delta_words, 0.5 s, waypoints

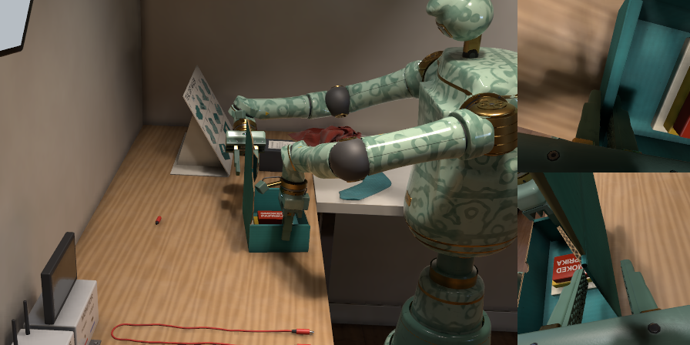R -3 727 1817, 7 58 -81, -100 -1 -9, 38. L 104 822 1626, -8 100 -2, -9 1 100, 9. Base. Camera 874, 2 37 93, 100 -4 0

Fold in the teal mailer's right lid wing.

R left 3 down 1 near 8 tipaway 0 close 38 L down 4 tipaway 0 close 9 B500500500
